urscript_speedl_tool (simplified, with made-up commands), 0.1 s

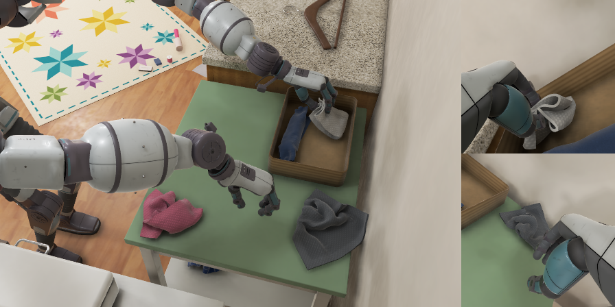R 49 958 651, 0 100 0, 99 0 -15, 34, tips 21 31 153, 30 85 154, 6 85 154. L 291 1008 1057, 48 87 -14, -84 50 23, 4, tips 23 -45 153, 29 -71 154, 6 -68 154. Camera 1079, 0 76 65, 100 1 0

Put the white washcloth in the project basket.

right: speedl(in_tool([0.000, 0.000, 0.000, 0.00, 0.00, 0.00]), a=5)
right: rq_move(183)
right: set_thumb([0.000, 0.000, 0.000])
right: set_index([0.000, 0.000, 0.000])
right: set_middle([0.000, 0.000, 0.000])
left: speedl(in_tool([0.000, 0.000, 0.000, 0.00, 0.00, 0.00]), a=5)
left: rq_move(255)
left: set_thumb([0.000, 0.000, 0.000])
left: set_index([0.000, 0.000, 0.000])
left: set_middle([0.000, 0.000, 0.000])
